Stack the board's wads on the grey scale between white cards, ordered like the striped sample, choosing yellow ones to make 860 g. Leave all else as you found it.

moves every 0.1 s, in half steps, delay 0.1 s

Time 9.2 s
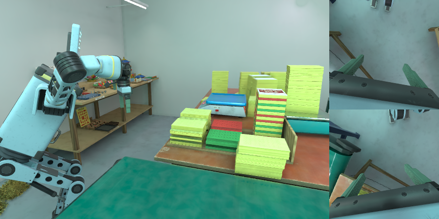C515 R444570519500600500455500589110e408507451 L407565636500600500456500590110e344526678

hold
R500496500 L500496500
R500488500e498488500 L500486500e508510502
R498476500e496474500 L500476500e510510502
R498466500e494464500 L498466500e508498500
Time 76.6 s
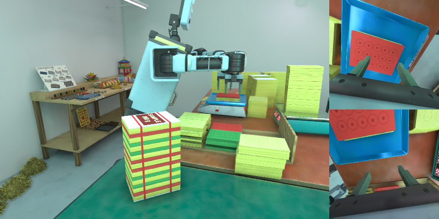C515 R611565584500600498597500474077e588509512 L609565626501600502403500526076e574502693

R470504403500494500500 L464504403500494500500
R470508401500494500500 L462506401498494500500
R472510401500496502500 L464508403498496500500
R472510401498496502500e458498409 L464510401500496500500e530500413
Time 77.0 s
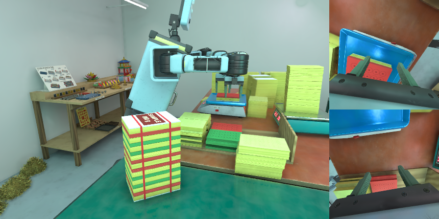C515 R605566562500600499598499479077e583510489 L600566604500600502402500521076e583503678

R472510401498496502500 L464512401500496500500
R470510401500496502500 L462512401500496500500
R470514403500496502500 L464512403498496500500
R470514403500496500500 L464512403498496500500
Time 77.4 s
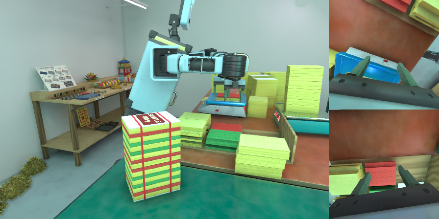C515 R598568540499600498598500482077e571511469 L592568583500600503402500518076e589504657

R470514403500496500500 L464514403500496500500
R470514403498496500500 L464514403500496500500
R472514407 L466514407
R474514417500498502500e427498452 L472514419498498500500
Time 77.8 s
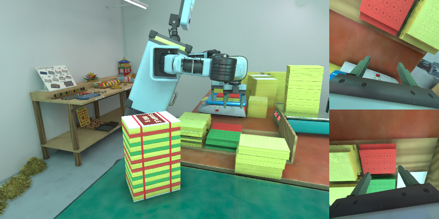C515 R591571519500600498599500485077e555512453 L584571561500600503401500515076e589507636

R483508450500498502500e453496471 L483508452
Re486496492 L494502484
hold
R502500502
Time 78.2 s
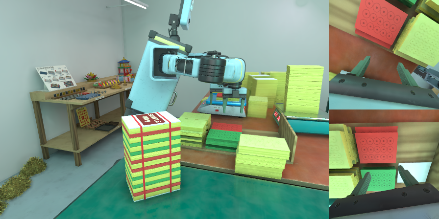C515 R587573507500600498599500486077e544512446 L580573549500600502401500514076e587508624

hold
hold
R500500498
R500500498
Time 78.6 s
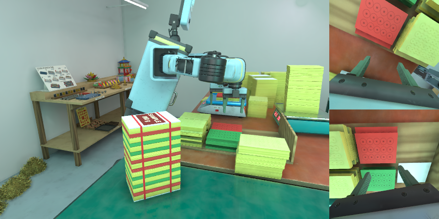C515 R588573507499600498599500486077e544511446 L580573550500600502401500514076e587508625

hold
hold
B499500499
B492497494
B479492485
